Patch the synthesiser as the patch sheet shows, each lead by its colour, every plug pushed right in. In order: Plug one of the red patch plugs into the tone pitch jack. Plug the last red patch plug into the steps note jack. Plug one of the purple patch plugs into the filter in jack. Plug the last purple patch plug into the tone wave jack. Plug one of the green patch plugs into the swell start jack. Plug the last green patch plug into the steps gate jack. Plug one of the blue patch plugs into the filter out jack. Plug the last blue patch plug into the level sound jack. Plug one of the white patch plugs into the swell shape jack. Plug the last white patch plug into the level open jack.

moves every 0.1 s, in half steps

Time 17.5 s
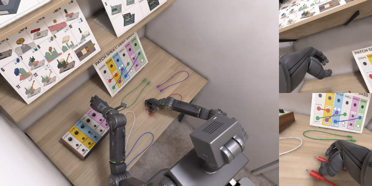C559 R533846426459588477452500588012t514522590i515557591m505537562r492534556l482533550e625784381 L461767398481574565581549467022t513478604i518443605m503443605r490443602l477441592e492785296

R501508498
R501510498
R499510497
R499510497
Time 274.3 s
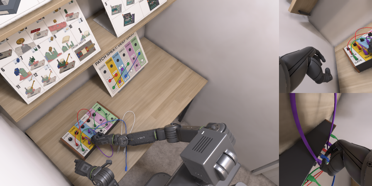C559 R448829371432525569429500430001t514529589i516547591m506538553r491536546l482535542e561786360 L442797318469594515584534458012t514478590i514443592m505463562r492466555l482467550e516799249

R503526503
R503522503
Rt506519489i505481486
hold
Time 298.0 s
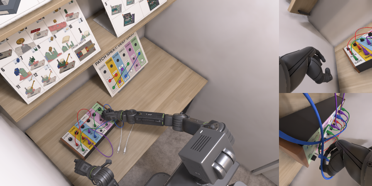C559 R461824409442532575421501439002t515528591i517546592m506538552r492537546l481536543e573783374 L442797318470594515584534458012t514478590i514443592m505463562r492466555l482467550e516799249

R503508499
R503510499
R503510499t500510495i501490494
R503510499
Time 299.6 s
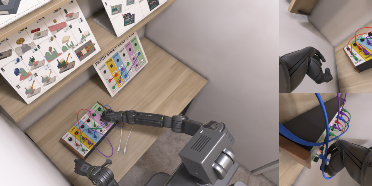C559 R462827409442533574421500439002t514528590i516546592m506538552r492537546l481536542e572784372 L442797318470594515584534458012t514478590i514443592m505463562r492466555l482467550e516799249

R506506502t502516492i503485490
R507510505t503518490i504483488
R508512506t503519488i504482486
R508514506t504521487i505480485
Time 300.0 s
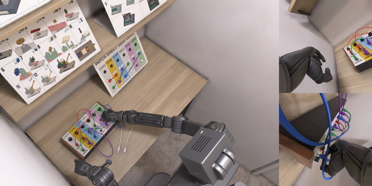C559 R462828410442533574421500439001t514529590i515546592m506538553r492537547l482535543e572785371 L442797318470594515584534458012t514478590i514443592m505463562r492466555l482467550e516799249

R507514505
R507518505
R505522504
R505526504
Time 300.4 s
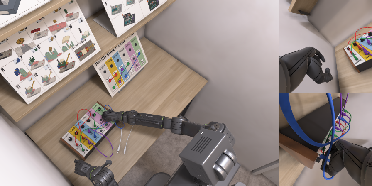C559 R462829409441533574421499438001t513529590i515547592m506538553r492537547l482535543e571785370 L442797317470594516584534458012t514478590i514443592m505463562r492466555l482467550e516799249

R507526505
R507526505
R506524507
hold
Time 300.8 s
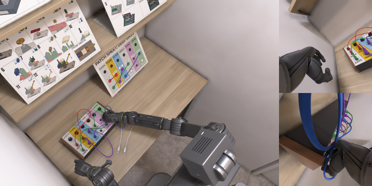C559 R462831409441533574421499438000t511530589i515547592m506538553r492537547l482535543e569786368 L442797318470594516584534458012t514478590i514443592m505463562r492466555l482467550e516799249

hold
hold
R504514506t506519489
R502510505t505514493i503486490m500499502r500499501l500499501
R502508505t504502499i500499497m500500505r500499503l500499503
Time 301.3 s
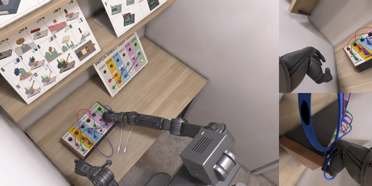C559 R462831409442533574421499438000t511529589i515547592m506538554r492536548l482535543e569786368 L442797318470594516584534458012t514478590i514443592m505463562r492466555l482467550e516799249

R501502503t504494502i499509499m500499508r500497506l501498506
R499500502t504492503i499510500m499500505r500498507
R499492497t503491503i499509500l500499503
R501488494t501495500m500499503l500500501
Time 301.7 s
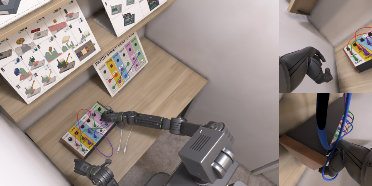C559 R462831410442533574421500439012t514523592i514556592m505537560r492534554l482533549e570786369 L442797318470594515584534458012t514478590i514443592m505463562r492466555l482467550e516799249

R505490493t500499499i500501500m500499503l500500501
R506492492i500499500
R509492489
R514490482
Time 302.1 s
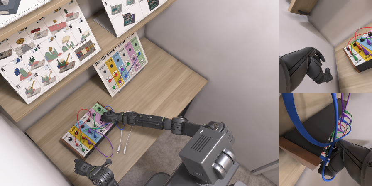C559 R463830408442533574421500439013t515522591i514557591m505536562r492534555l482533550e571786369 L442797318470594515584534458012t514478590i514443592m505463562r492466555l482467550e516799249

R521482476
R527462468
R531440463
R533418460
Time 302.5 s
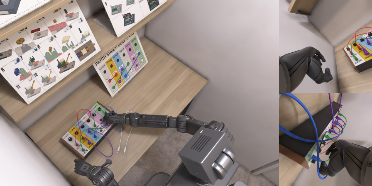C559 R467823403442533575421500439012t515522591i514557591m505536562r492534555l482533550e579786373 L442797318470594515584534458012t514478590i514443592m505463562r492466555l482467550e516799249

R533404458
R529414462
R523432471
R514458482
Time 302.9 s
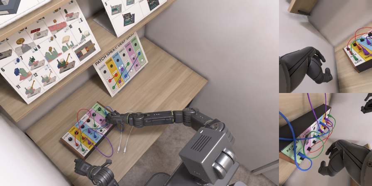C559 R471810398442533575421500439012t515522591i514557591m505536562r492534555l482533550e587782382 L442797318470594515584534458012t514478590i514443592m505463562r492466555l482467550e516799249

hold
hold
R501496498
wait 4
R501498498
hold
hold
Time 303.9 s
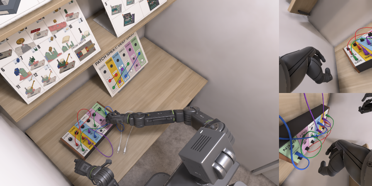C559 R472809397442533574421500439012t515522591i514557591m505536562r492534555l482533550e588781383 L442797318470594515584534458012t514478590i514443592m505463562r492466555l482467550e516799249

R503498493494504498500
R507498488486508492500
R512500477475516483500
R520502467463524475500
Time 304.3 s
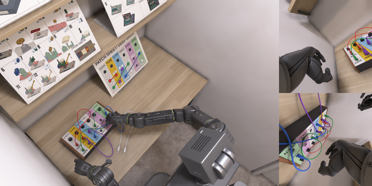C559 R473809395448543574418499443012t515522591i514557591m505536562r492534555l482533550e588780384 L442797318470594515584534458012t514478590i514443592m505463562r492466555l482467550e516799249

R525504456452530471500
R529504452444534467500
R531506448437536469500
R531504448435536470500
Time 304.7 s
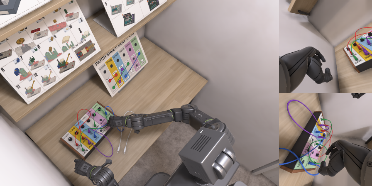C559 R478811387472572564408499460012t515522591i514557591m505536562r492534555l482533550e585778385 L442797318470594515584534458012t514478590i514443592m505463562r492466555l482467550e516799249

R531504448432538475500
R533506449431538477500
R533508449430538481500
R535510450430538485500
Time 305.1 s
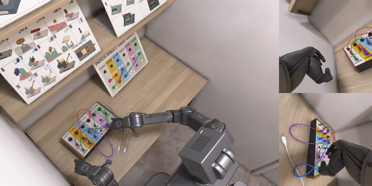C559 R484813378493594534402499482012t515522591i514557591m505536562r492534555l482533550e582780382 L442797318470594515584534458012t514478590i514443592m505463562r492466555l482467550e516799249

R534518451430538490500e514518482
R534526451431538494500
R534542451429536498500
R533556453432536501500
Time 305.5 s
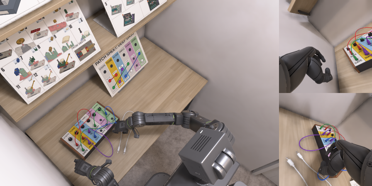C559 R490818369499600496400500503012t515522591i514557591m505536562r492534555l482533550e586784379 L442797318470594515584534458012t514478590i514443592m505463562r492466555l482467550e516799249

R525570461437532504500
R515578470447526506500
R503580482458518506500
R493578491472510505500
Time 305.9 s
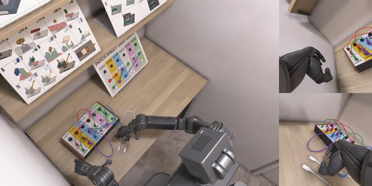C559 R491831363495594467401500517012t515522591i514557591m505536562r492534555l482533550e592789372 L442797318470594515584534458012t514478590i514443592m505463562r492466555l482467550e516799249

R490562498483504504500
R491546501490502502500
R496526500
hold
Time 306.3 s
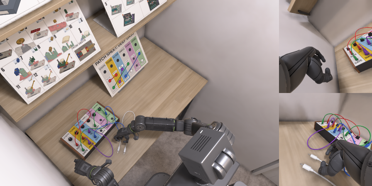C559 R490838363493592461402500518012t515522591i514557591m505536562r492534555l482533550e590790370 L442797318470594515584534458012t514478590i514443592m505463562r492466555l482467550e516799249

hold
hold
hold
R497506492
R492514483
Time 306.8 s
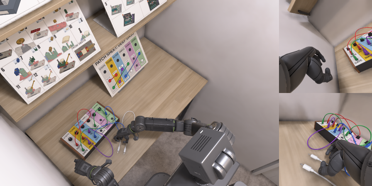C559 R489839363493592461402500518012t515522591i514557591m505536562r492534555l482533550e590790370 L442797318470594515584534458012t514478590i514443592m505463562r492466555l482467550e516799249

R485526470497502501500
R482536462
R481542463
R487540475
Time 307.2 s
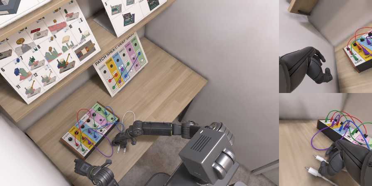C559 R486845357492591460402500519012t515522591i514557591m505536562r492534555l482533550e586792366 L442797318470594515584534458012t514478590i514443592m505463562r492466555l482467550e516799249

R493532486
R499522493
R501514498
hold
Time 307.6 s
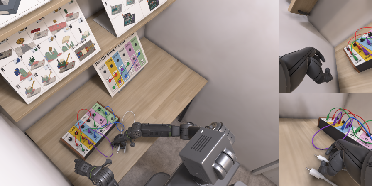C559 R485848356492591460402500519011t515523590i514557591m505536562r492534555l482533550e584792364 L442797318470594515584534458012t514478590i514443592m505463562r492466555l482467550e516799249

Rt499499500
hold
hold
hold
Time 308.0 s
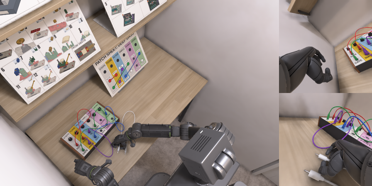C559 R486849356492591460402500519012t515522590i514557591m505536562r492534555l482533550e584792364 L442797318470594515584534458012t514478590i514443592m505463562r492466555l482467550e516799249

hold
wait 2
R503498497t500504500i501495500
R505500498
R506500496
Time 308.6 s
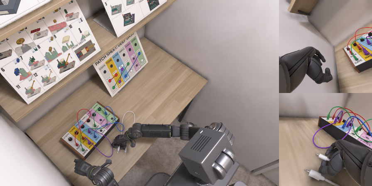C559 R486849356492591460402500519009t514524590i515555591m505536562r492534555l482533550e585792364 L442797318470594515584534458012t514478590i514443592m505463562r492466555l482467550e516799249

R505500498t500502500i500495500
Rt500502500
Ri500496501
Rt500502500i501495500
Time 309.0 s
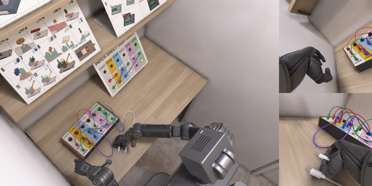C559 R486849356492591460402500519004t515527590i515550592m505536562r492534555l482533550e585792364 L442797318470594515584534458012t514478590i514443592m505463562r492466555l482467550e516799249

Rt500501499i500497498
R503500499t501509495i502491494m500500498r500500498l500500499
Rt502516491i503485489m500500497l500500498
Rt502514493i503488492r500500497
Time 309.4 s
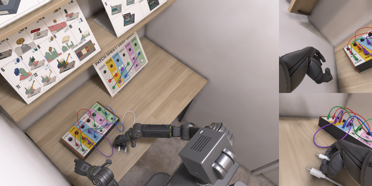C559 R486849356492591460402500519001t515528589i516548590m505536561r492534554l482533549e585793364 L442797318470594515584534458012t514478590i514443592m505463562r492466555l482467550e516799249

Rt501509496i501491496m500500497l501500498
R501496498t501508497i501493497m500500497r500500498l501500498
R501492498r500500498
R503480499m500500497r500500498l500500498
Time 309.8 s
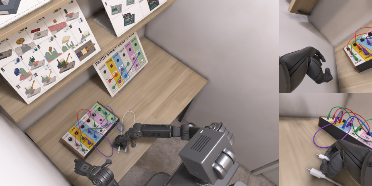C559 R486849356492591460402500519001t515528589i515547591m505537558r492534552l483533547e585792364 L442797318470594515584534458012t514478590i514443592m505463562r492466555l482467550e516799249

R503466499
R503446499m500500498r500500498l500500498
R500428500m500500498r500500498
R497412501507496499500t501509496i502491496l500501498
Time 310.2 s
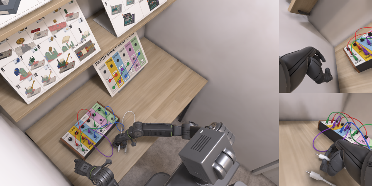C559 R487843356492592460402500519001t515528590i515547591m505537555r492534550l482533545e587792365 L442797318470594515584534458012t514478590i514443592m505463562r492466555l482467550e516799249

R493402506514490497500t501511494i502489494m500501498r499501499
R485396509528480497500t502513493i502488492
R477394514541470496500t502516492i501486491l500501499
R471398518554462497500t503517490i502485489r500501499
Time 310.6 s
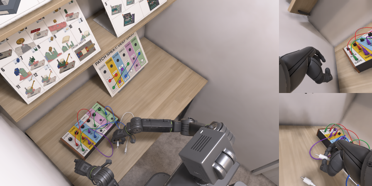C559 R484825358496596472401499510001t514529590i517547591m505538553r491534548l482534543e584789371 L442797318470594515584534458012t514478590i514443592m505463562r492466555l482467550e516799249

R467406521564458499500t503519488i502483488
R466422523566456502500r500501499
R468440523569454508500t503516491i503486491r500501499
R471460522567454511500t503511495i502490495m500501499
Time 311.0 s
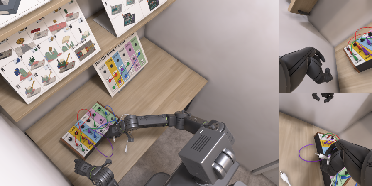C559 R479812363498600508401499485001t514529590i516547591m505538553r492535547l482535543e575781377 L442797318470594515584534458012t514478590i514443592m505463562r492466555l482467550e516799249

R471474522567454516500t502508496i501493496r500501499
R472482520565454521500i502492496
R472486520563454525500t501509495r500501500
R473486521561454530500t502511494i502489494
